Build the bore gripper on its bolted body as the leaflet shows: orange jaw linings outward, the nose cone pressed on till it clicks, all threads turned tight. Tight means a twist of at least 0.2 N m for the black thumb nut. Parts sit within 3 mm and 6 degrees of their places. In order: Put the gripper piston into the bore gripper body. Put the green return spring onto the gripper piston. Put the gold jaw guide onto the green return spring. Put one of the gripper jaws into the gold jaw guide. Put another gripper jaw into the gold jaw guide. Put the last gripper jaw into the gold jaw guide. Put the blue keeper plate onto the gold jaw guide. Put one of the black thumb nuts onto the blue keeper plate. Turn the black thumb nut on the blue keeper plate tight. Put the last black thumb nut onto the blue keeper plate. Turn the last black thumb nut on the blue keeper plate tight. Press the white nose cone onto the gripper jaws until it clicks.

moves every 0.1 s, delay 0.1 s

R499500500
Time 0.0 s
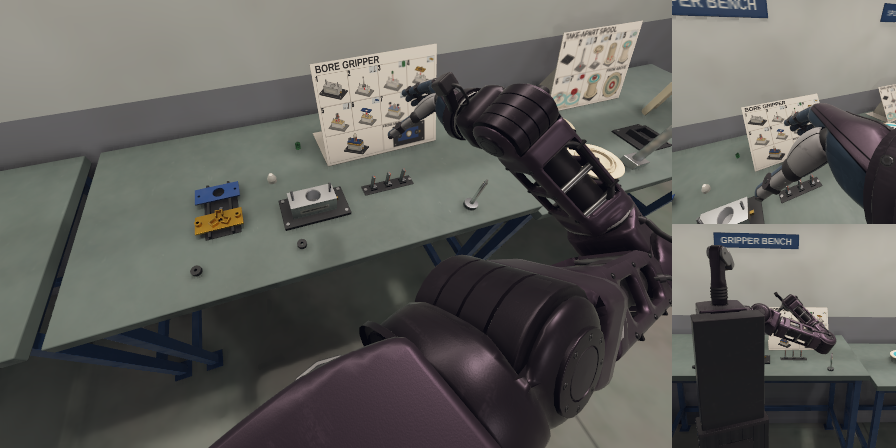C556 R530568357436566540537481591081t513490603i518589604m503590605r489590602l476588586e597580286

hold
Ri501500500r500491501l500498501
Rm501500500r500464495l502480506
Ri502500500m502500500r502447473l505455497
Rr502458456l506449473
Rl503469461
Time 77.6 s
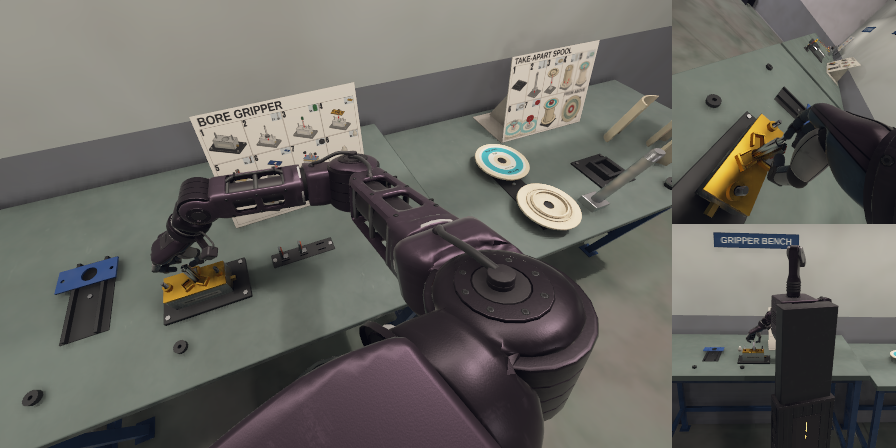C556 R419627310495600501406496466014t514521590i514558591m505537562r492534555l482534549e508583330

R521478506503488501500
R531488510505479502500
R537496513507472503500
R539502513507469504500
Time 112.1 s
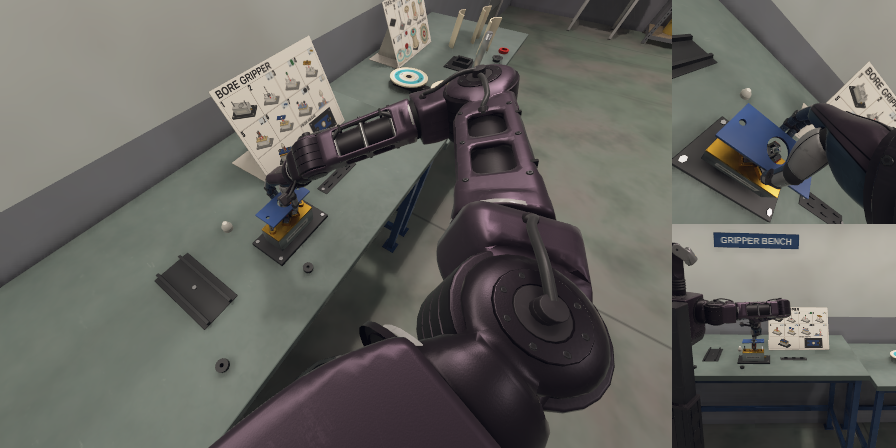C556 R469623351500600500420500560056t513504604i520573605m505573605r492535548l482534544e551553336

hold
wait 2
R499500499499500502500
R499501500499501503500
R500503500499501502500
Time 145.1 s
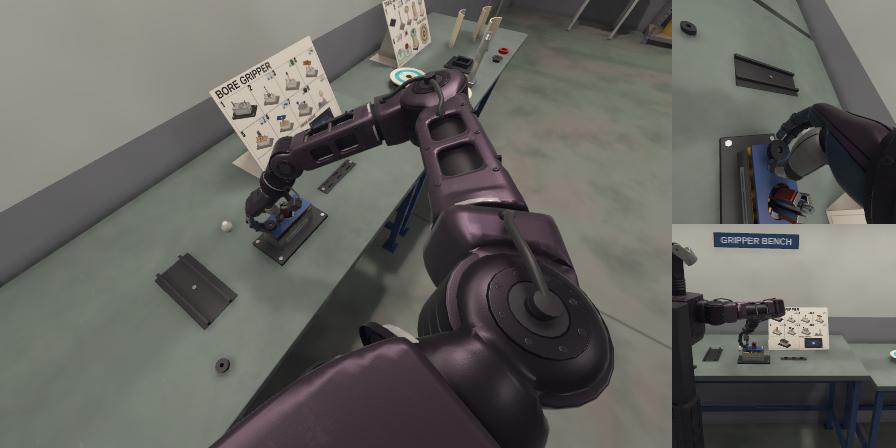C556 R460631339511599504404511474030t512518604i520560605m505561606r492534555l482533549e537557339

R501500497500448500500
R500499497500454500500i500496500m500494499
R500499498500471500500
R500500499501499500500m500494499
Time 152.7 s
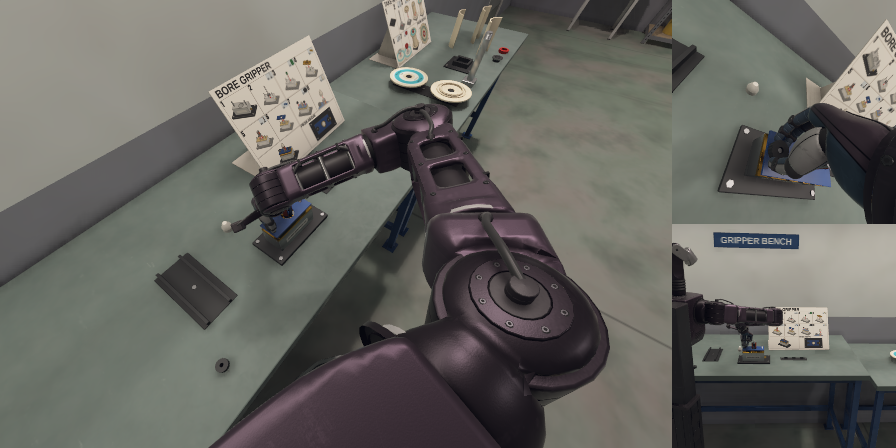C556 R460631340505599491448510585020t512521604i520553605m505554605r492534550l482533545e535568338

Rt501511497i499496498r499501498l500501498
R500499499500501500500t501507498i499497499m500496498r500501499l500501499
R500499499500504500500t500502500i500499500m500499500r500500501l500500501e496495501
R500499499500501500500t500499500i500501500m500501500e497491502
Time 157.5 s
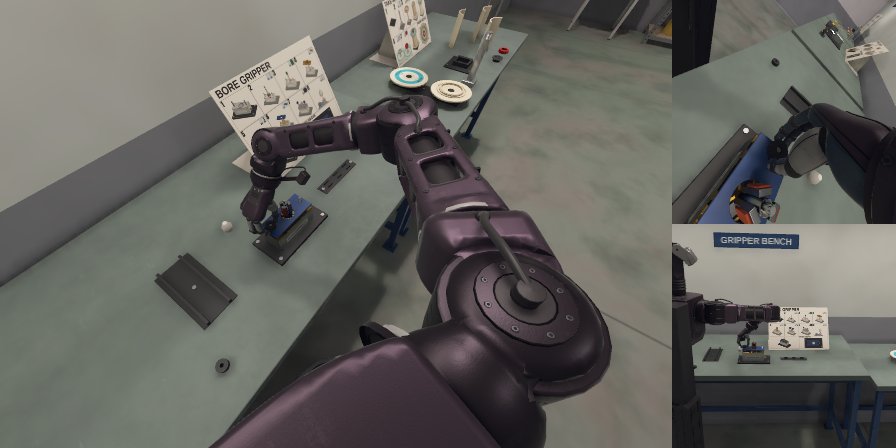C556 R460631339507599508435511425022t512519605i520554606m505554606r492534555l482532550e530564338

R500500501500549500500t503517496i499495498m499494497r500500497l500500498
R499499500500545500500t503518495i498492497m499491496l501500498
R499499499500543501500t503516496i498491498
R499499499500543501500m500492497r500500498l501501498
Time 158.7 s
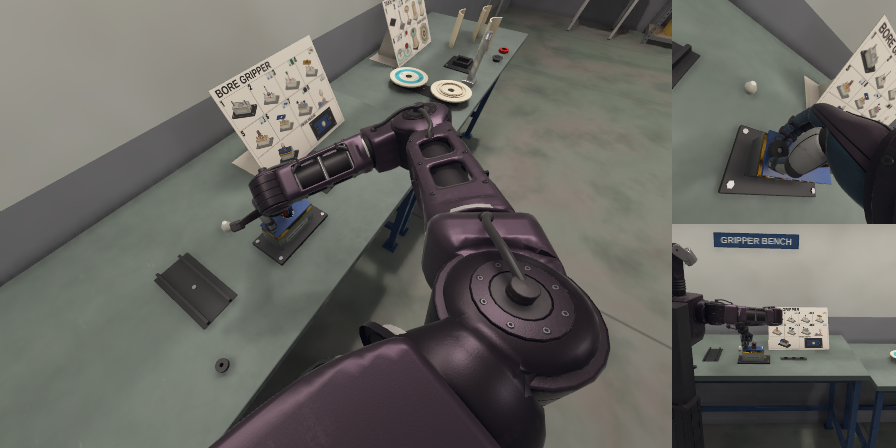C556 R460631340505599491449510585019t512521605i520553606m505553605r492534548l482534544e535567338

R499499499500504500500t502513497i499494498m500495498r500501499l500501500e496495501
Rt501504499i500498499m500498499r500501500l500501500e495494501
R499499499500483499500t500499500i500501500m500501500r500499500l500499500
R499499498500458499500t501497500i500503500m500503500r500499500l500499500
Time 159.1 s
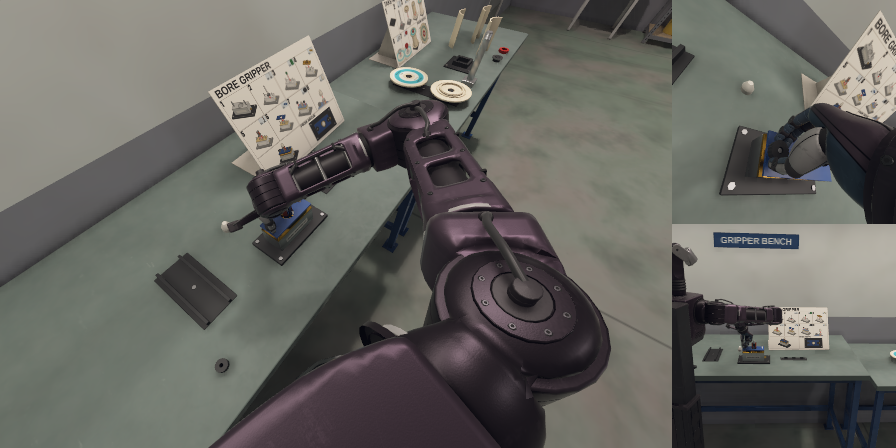C556 R460631340504600491452510587020t512521605i520553605m505554605r492535548l482534543e533566338

R499499497500446500500t501496500i500506500m500505500e518482501
R500500497500445500500i500506500m500506500r500500503l500500502
R500500498500449500500t500500499m500504500r500499503
R500499499499456500500r500500506l500501504
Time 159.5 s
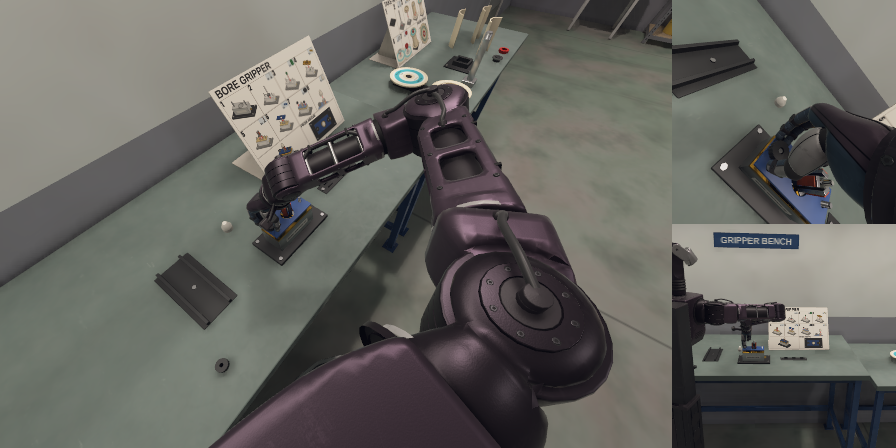C556 R460632339510599497408511537030t513517605i520559605m505559605r492534549l482533544e539560339

R499499499500458500500t500502500l501499504
R499499499500458500500
R500500498500457500500r500500502l500500501e493521499
R500499497499454500500i500499500l500500501
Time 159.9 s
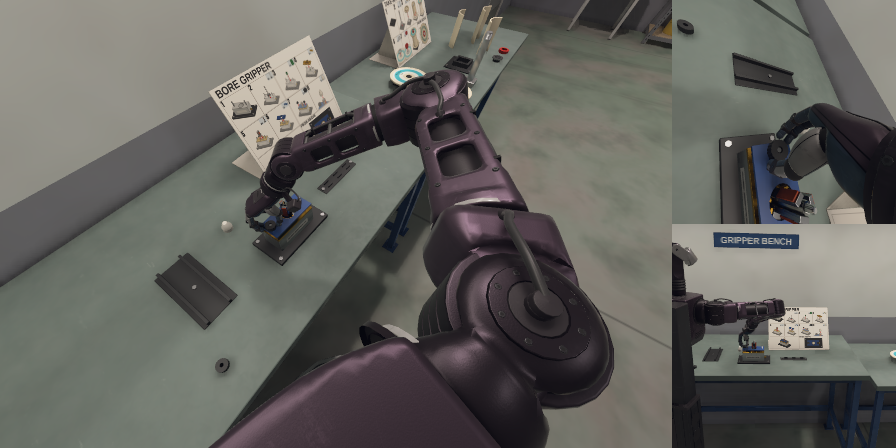C556 R460631339511599503404511476030t513518604i520561605m505560605r492534554l482533549e536557339

R501500497500449500500l500500501
R500499497500453501500t500505500i500495500m500495500
R500500497500469500500i500495500
R500500498500496500500t500505500i500494500m500495500
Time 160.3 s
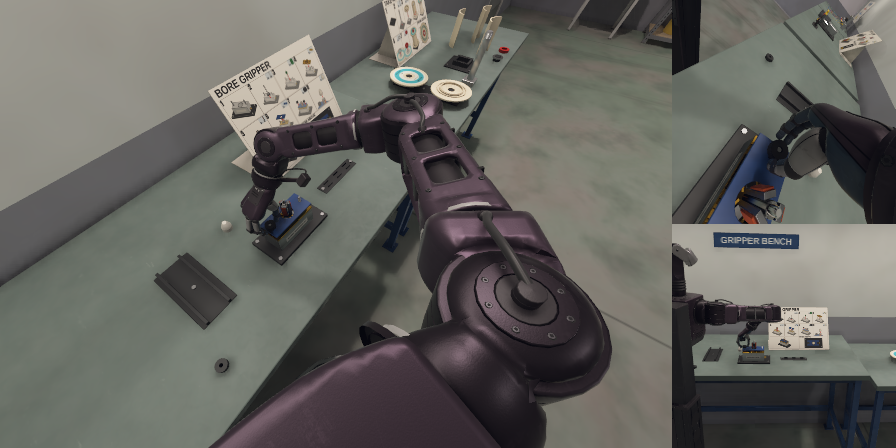C556 R460631339506599508440510420028t513519605i520559606m505559605r492534555l482533550e529565338

R499500499501528499500t500500499i500494500m500495500
R499500500501547499500i500498500m500495500e526489501
R500499500500550500500i500500499m500497500
R500499501500548501500t501509499i499496499m500498499
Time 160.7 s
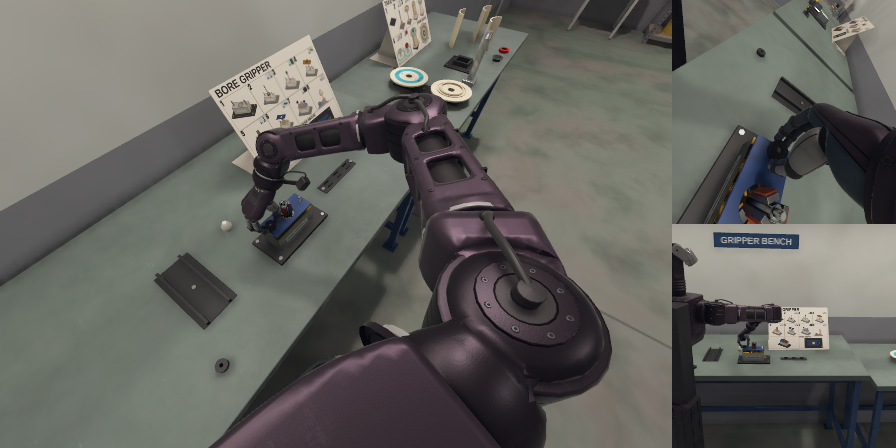C556 R460631339509599507422511438023t512519604i520554606m505554606r492534556l482533550e533563339

R500500500500545501500t502515497i499493498m500495497r500500498l500500498
R500500499500543500500t502518496i499491498m500493496l501500498e511497499
R500500499500543500500r500500497
R499500500501548500500t503515496i498491497m500492497l501500498
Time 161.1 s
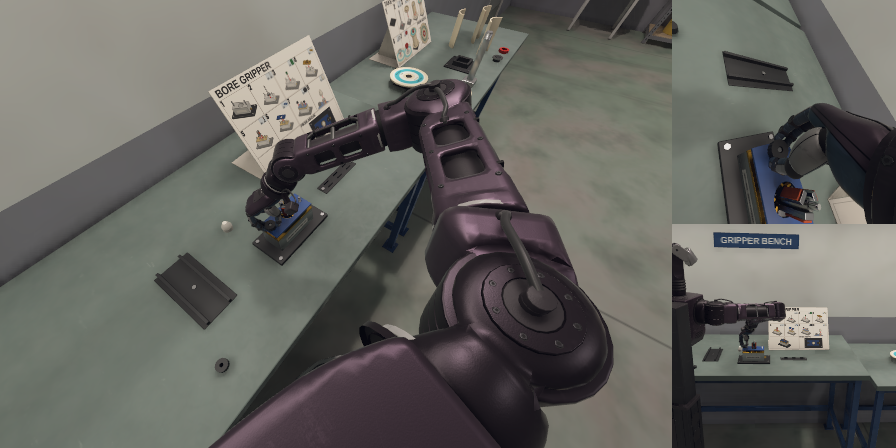C556 R460631339511599500401511500020t511522604i520554606m505554605r492534554l482533548e539560338

R499500500501551500500r500500498
R500500500501555501500t504515496r500500498l500500498
R500499500501553501500e482515499
R500499500501535500500t504516496r500500498l500500498
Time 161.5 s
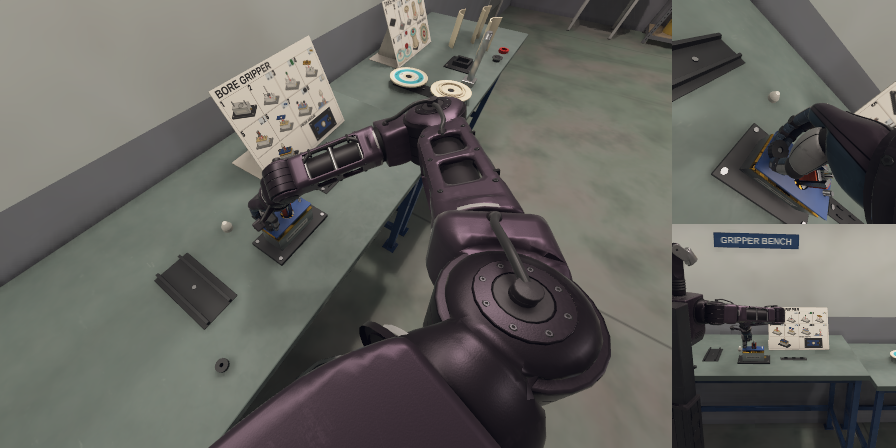C556 R460632340508599493425511565019t511521604i520553605m505554605r492533552l483533546e538566338

R499499499500514500500
Ri499492498r500500498l500501498
hold
Rt503512497i499494498m500495498
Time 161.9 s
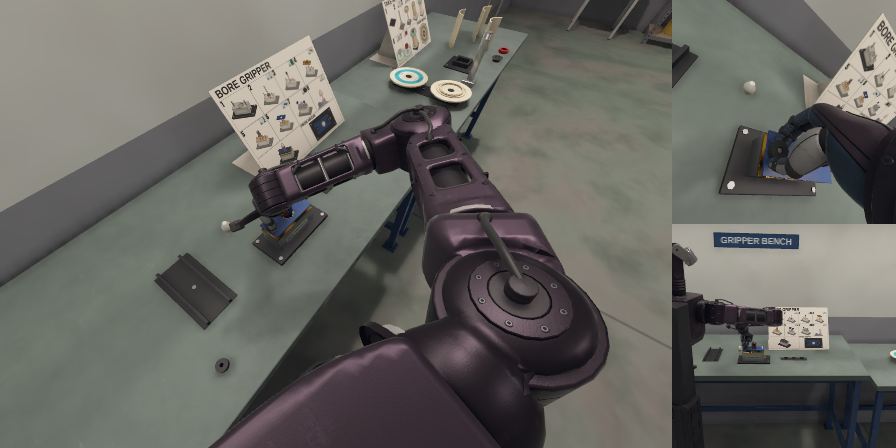C556 R460631340504599491450510586019t511521604i520553605m505553605r492533550l482533544e535568338

R499499499500503499500t501504499i499498499m500498499l500499501
Rt500499500i500501500m500501500r500500501e496496501
R499500498500485500500t500497500i500503500m500503500
R499500498500463500500t501496500i500505500m500505500e516487501
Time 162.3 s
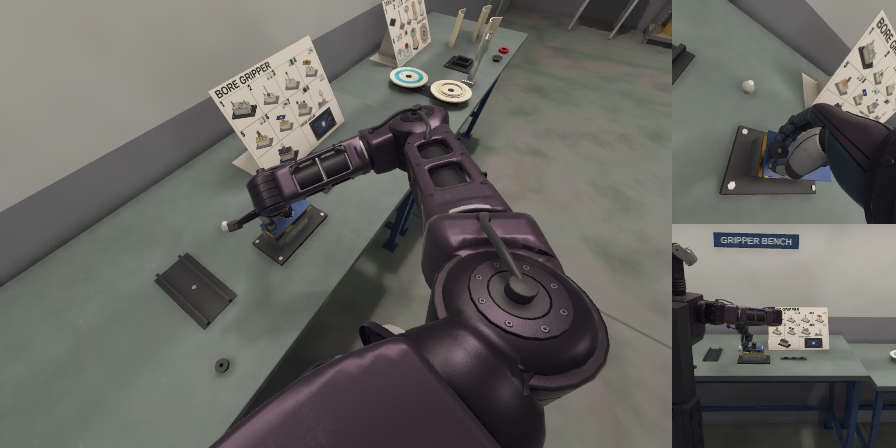C556 R460631340505599491452511587022t511520604i520554605m505554605r492533549l482533544e534568338

R500500498500451500500
R500499498500450500500t500499500i500504500m500504500r500500501l500500501
R500499498500453500500t501501500m500502500r500500503l500500502
R499499498500456500500t501502500l500500503
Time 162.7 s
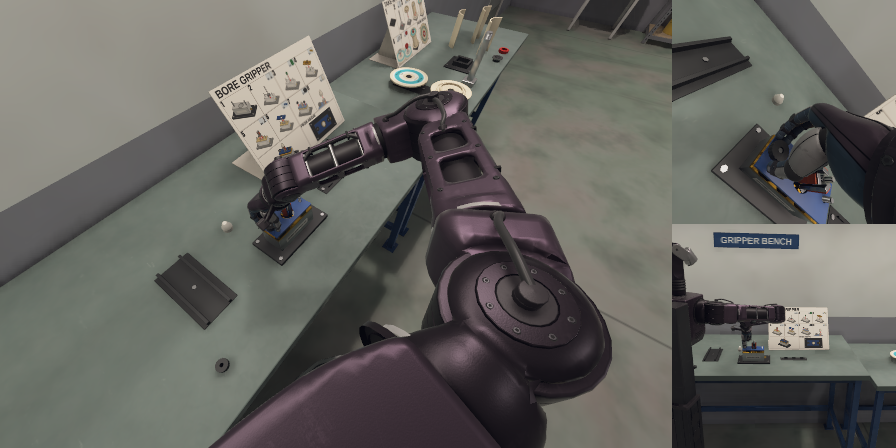C556 R460632339510599495410511543030t512516604i520559605m505559605r492533550l482533545e539562338

R499499498500458501500l501499502
R499499498500459501500r500500502l500500501
R500499498500461501500t500505500i500495500m500495500r499501503l500500503
R500500498500472500500t500505500
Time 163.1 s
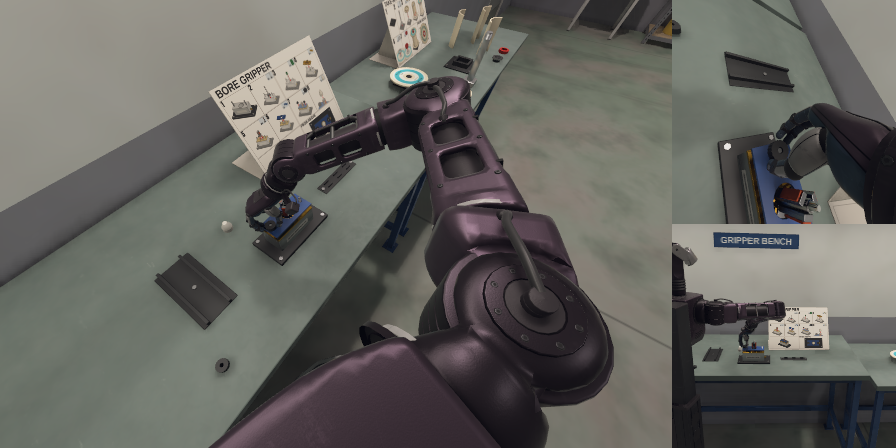C556 R460631339511599502402511483029t512518604i520560605m505560605r492533553l482532547e538559339

R499500498500488500500t500505500i500495500m500494500e496502500
R499499499500512500500t500499500i500494500m500494500
R499499500500531500500i500494500m500494500
R500500499500539500500t501509498i499497499m500497498
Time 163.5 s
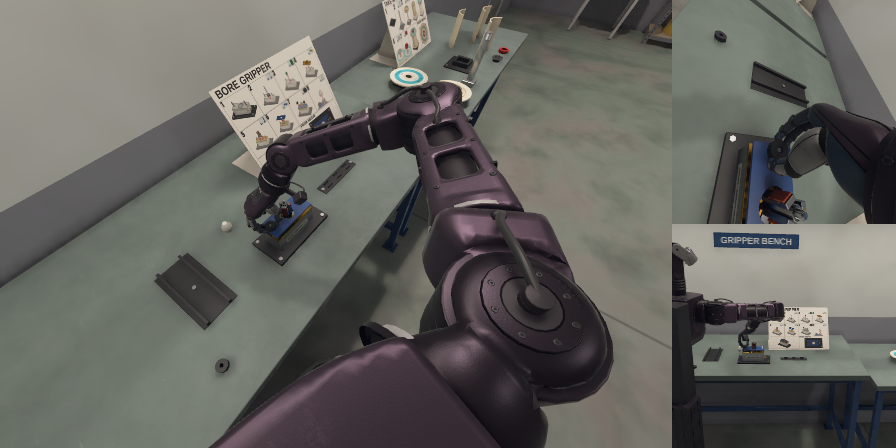C556 R460632339510599503406510467023t513519605i520555606m505554606r491534555l482532550e537560339

R501500499500541500500t502522494i498493497m499492496r500500498l500501498
R501500500500542500500t504532488i497488495m499488493l501500498
R500499500500545500500t505533487i498486495m499485493r500500497l501500498
R500499500501549500500i498484494m499484493l501501498
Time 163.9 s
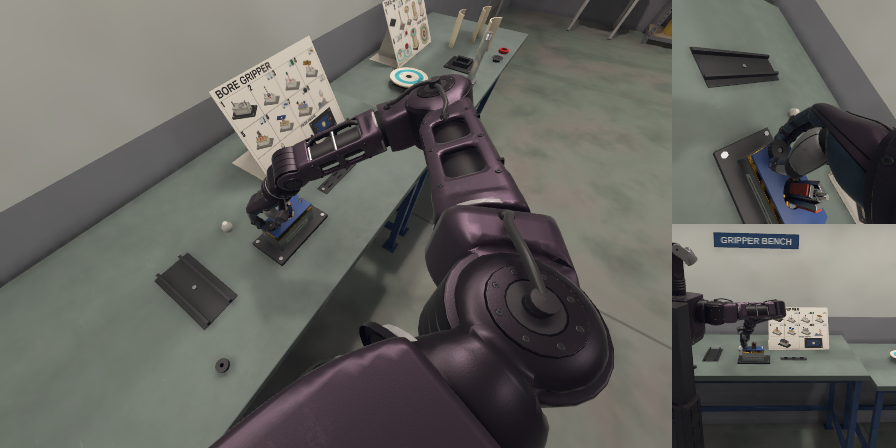C556 R460632339510599497404511524019t511522604i520554605m505554605r491534554l482533549e539559339

R500499500501551500500r500500498l501500498
R499499499501547500500t506531487m500485493r500500498l500500498
R499499499501529500500r500500498l500500498
R499499499500511500500
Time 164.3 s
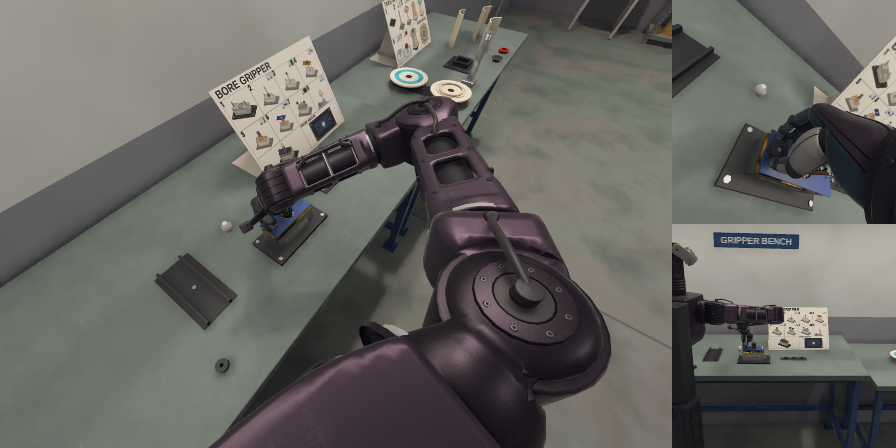C556 R460632340506599491441510580018t511522604i521553605m504552605r491534552l483533546e535566338

Rr500500498l500501498
hold
Rt505523492i497489496m499490495e497496501
R498499498500504499500t502507499i499497499m500497499r500500501l500500501
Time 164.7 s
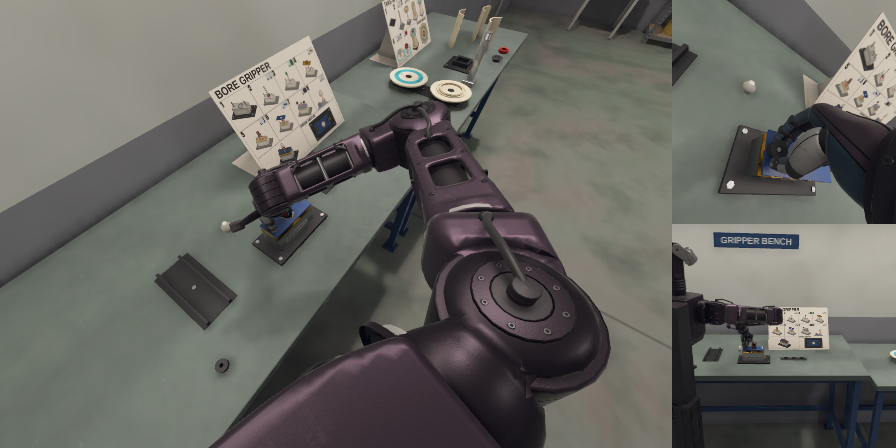C556 R460632340505599491450510586018t510522604i521553605m506552605r492534549l482534544e534567338

R498499498500501499500t500499500i500501500m500501500e497495501
R498499498500479499500t500497500i500503500m500503500e509490501
R499500498500456500500t501496500i500506500m500505500l500499501
R500500498500446500500t502497500i500506500m500506500r500500502l501499502e519482501
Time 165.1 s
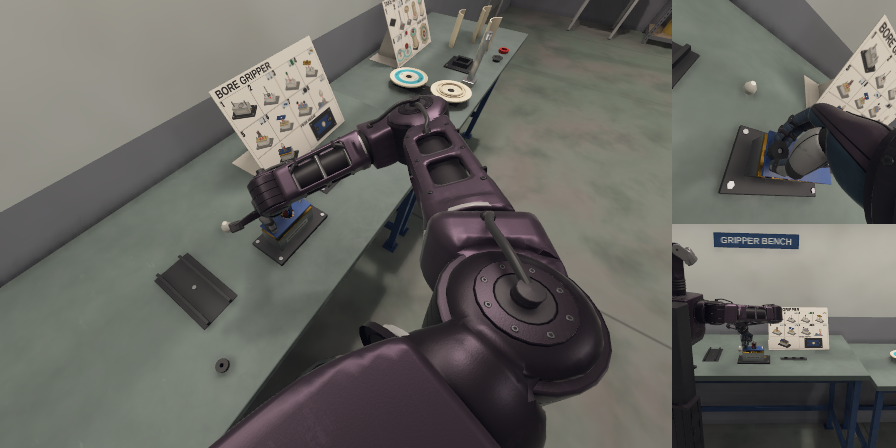C556 R460632340506599491442511581023t510519605i521554605m505555605r492534550l482534545e534564338

R500499498500445500500t502499500i499504500r500500503l501499502
R500499498500450500500t502501500m500502500r500500503l501499502
R499499498500457500500r500500503
R499499499500462500500t501507500i500495500m500495500r500500503l500500503
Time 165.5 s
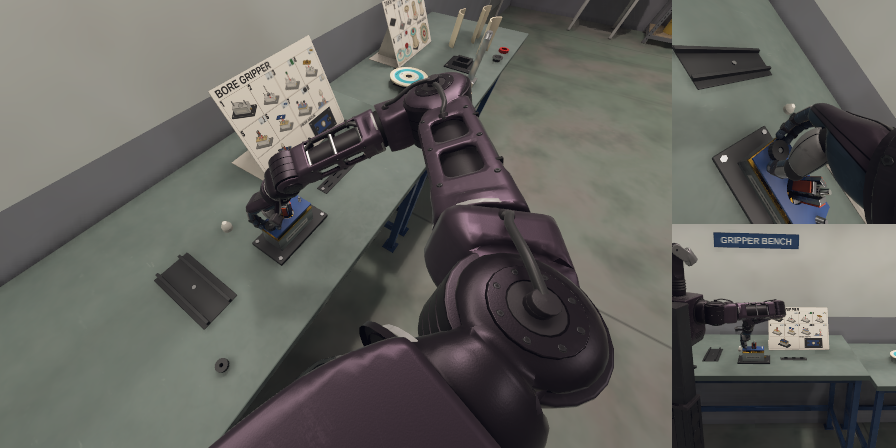C556 R460632339511599498403511519031t512517605i520560605m505560605r492534553l482533547e538556339

R499499499500474501500i500495500
Rt500503500i500495500m500495500
R500500499500511500500t500501499i500495500m500495500
R500500499500529499500i500499500m500495500
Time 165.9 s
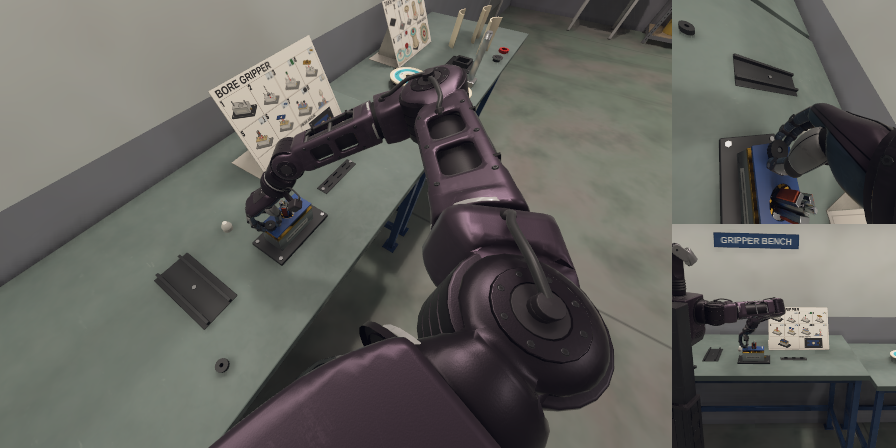C556 R460631339510599502402510482023t513520605i520556605m505556605r492534556l482532550e536555339

R500500499500539499500t500505499i499498499m500498499
R500500500500544500500t502518496i499494498m500493497r500500498l500501499
R500499500500550501500t503529490i498488496m499488494l500500498
R500499501501554501500t504532487i498486495m499485493r500500497l501500498
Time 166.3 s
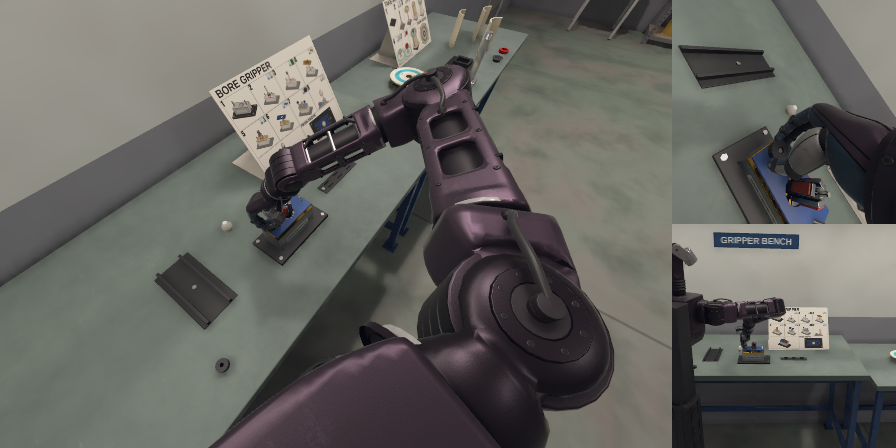C556 R460632339511599497406512531021t512521604i520554605m506554606r492534555l482533550e538556339

R500499500501554500500m499485492l501500498
R499499500501537500500i497485494m499484492r500500498l501500498
R499499500500515500500r500500498l500500498
R500498500500503500500t505531487i497486495m500485493r500500498l500500498
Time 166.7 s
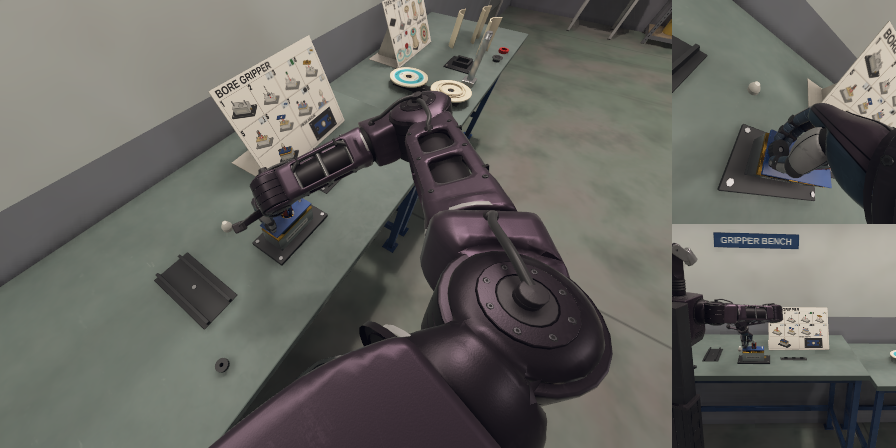C556 R460632340506599491447510584018t512523604i520553605m504554605r492534552l483533547e534564339

hold
Rr500500498l500500498
R499499500500500500500t503526490i499488496m500488495
R499499500500503500500t501510498i500495499m500495499r500500499l501500500
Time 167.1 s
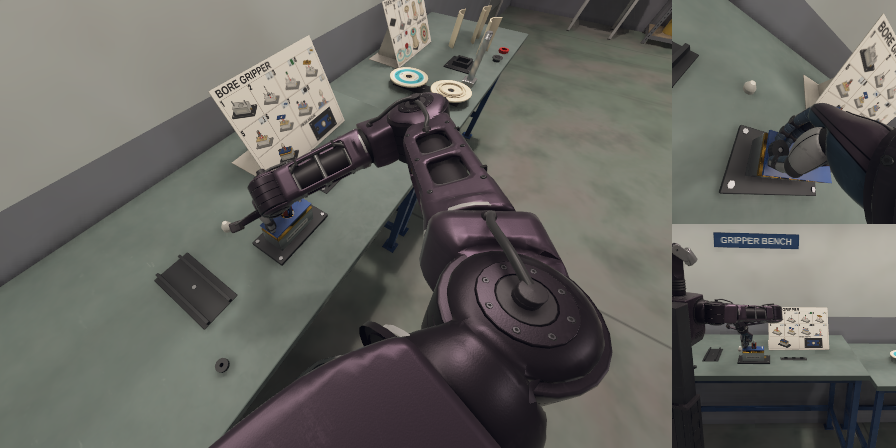C556 R460631340505599491449510586018t513522605i519553605m504553605r492534550l482533545e533564339

R499499499500504500500t500499500i500501500m500501500r500500501l500500501
R499499499500485499500t500497500i499503500m500503500e507492501
R499499498500460499500t500496499i499505499m499505499
R499499498500446500500t500497499i500506500m500506499r500500502l500500501
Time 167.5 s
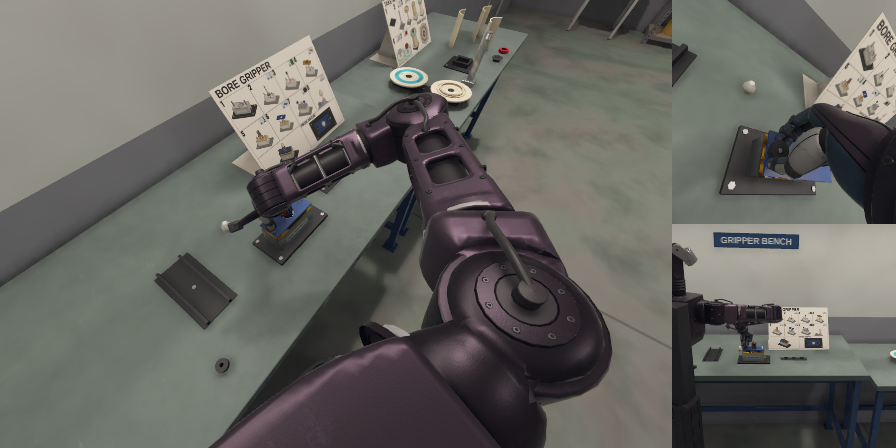C556 R460631340506599492445510583023t513520605i519555605m504555606r492533550l482533545e534563339

R500500497499445500500i501504501m501504500r500500503l500500503e511479501
R499500497499450500500t499500500e498475502
R499499498500457501500t499501500r500501503l500500502
R499499499500462501500t500502500i500496499m500498500l500500502
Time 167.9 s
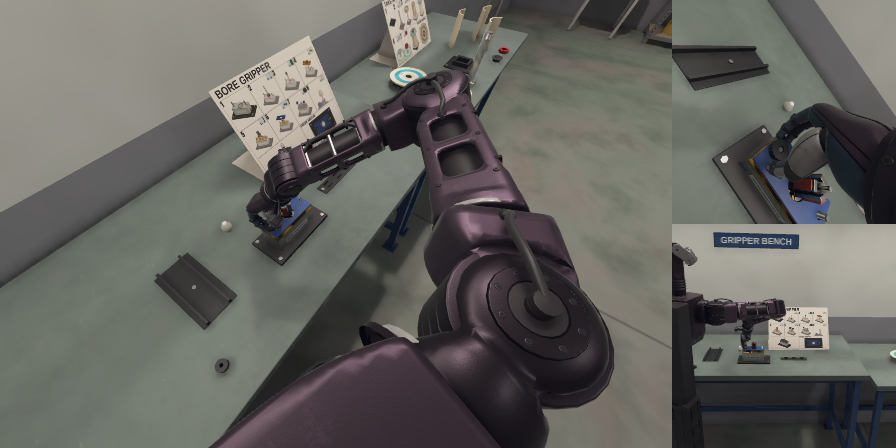C556 R460632339511599498403512523031t513517604i520560606m505560605r492533553l482533548e537555339

R499499500500471501500t500505500i500493499m500495500r500500502
R499499499500482500500
R500499498500502500500t500499500i500496500m500495500
R500500499500522500500i500501500m500495500
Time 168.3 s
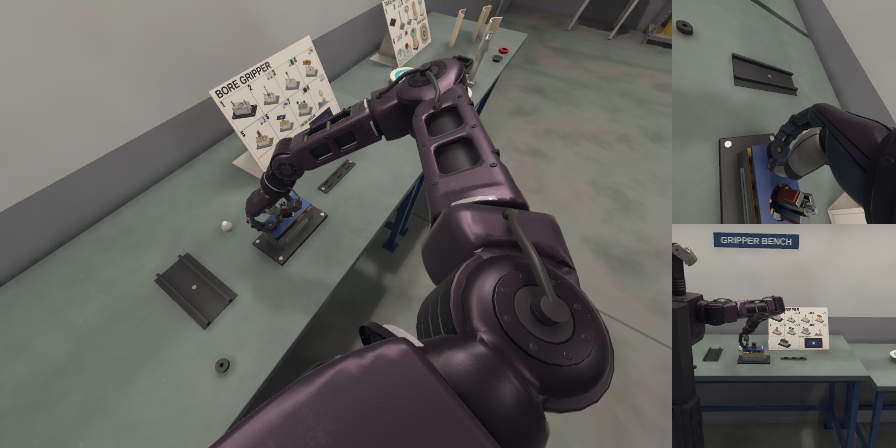C556 R460632339510599502402511481024t513519604i520555605m505556605r492534555l482533550e535553339

R500500499500533500500m500495500
R500500499500539500500t500506499i499497499m500497499
R500499500500546500500t501518496i499490498m500493496r500500498l501500499
R501499501500551500500t503528490i498486495m499487493l501500498
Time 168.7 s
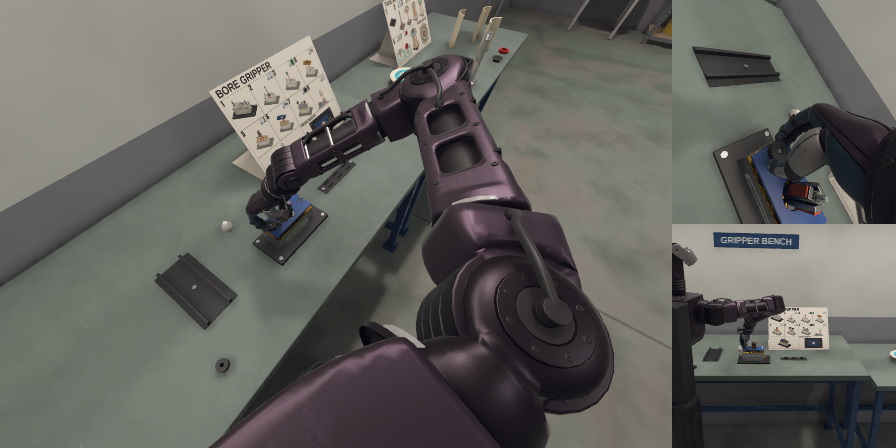C556 R460632339511599498403511522023t513519604i520555605m505554606r492534556l482533550e537553339

R501499500501555500500t504529489i498485495m499485493r500500497
R500499500501549501500t504529489i497484494m499485493l501500498
R500499500501528501500t503528489r500500498l500500498
R500499499500509500500r500500498l500500498
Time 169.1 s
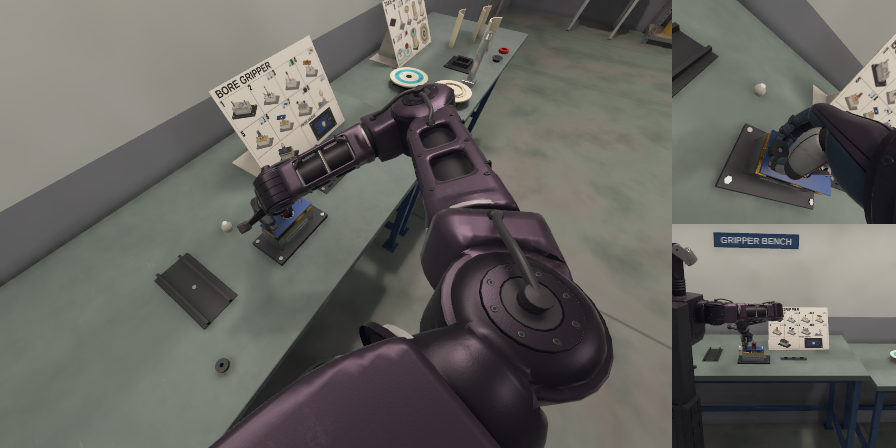C556 R460632340506599491443510581019t513522604i520553605m504553605r492534553l483533548e534562339

Rt502524492i499488496m501490496r500500498l500500498
Rt501521493i499489496m501491496r500500498
R500499499500501500500t501513497i500493498m501494498r500500499
R500499499500505500500t500502500i499499500m499499500r500500501l500500501
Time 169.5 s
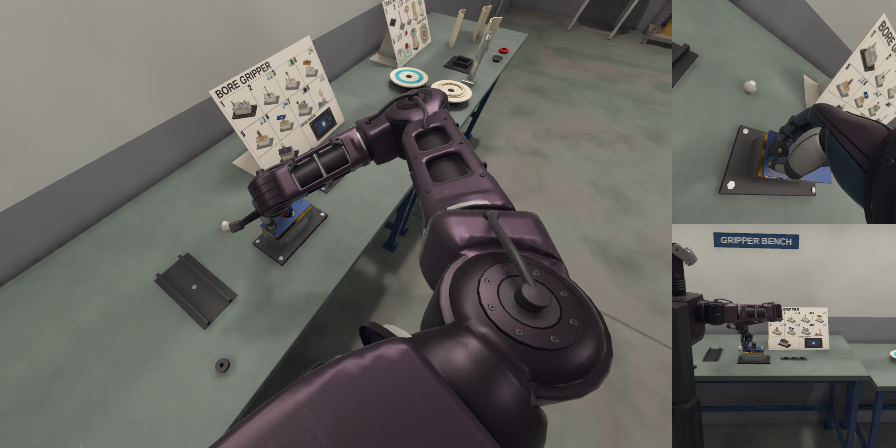C556 R460632340505599491449510586019t513521604i520553605m505553605r492533550l482533545e533562339

R499499498500498500500t500499500i499502500m499501500
R499499498500474499500t500497500i499504500m499503500
R499499498500453499500t500497499i500504499m499504499e519484501
R500500498500445500500i500503500
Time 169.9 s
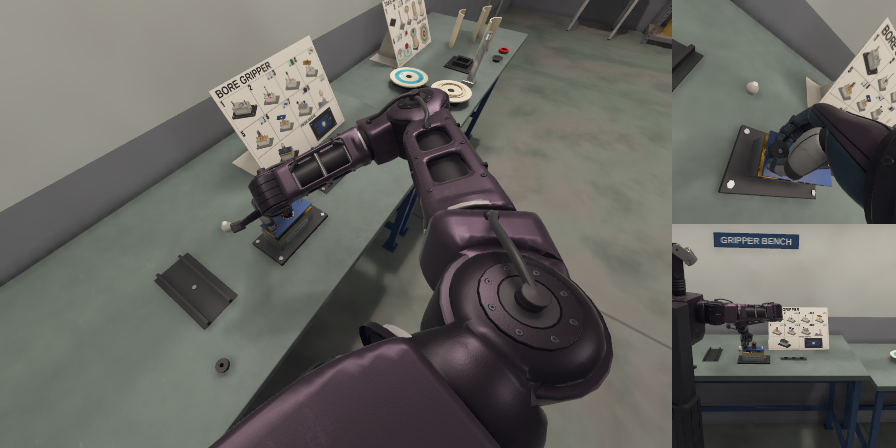C556 R460632340507599491440511579024t513519604i519555605m504555605r492533551l482533546e534562339

R500500497500447501500t500499500i500502500m500503500r500500501l500500501e506477501
R499499497500454501500t500501500i500502500m501503500r500500502
R499498499500461500500i501502500m502502500r500500503l500500501
R499499500500466500500t499505500i501497500m502496500r499500503l500500503e495496501
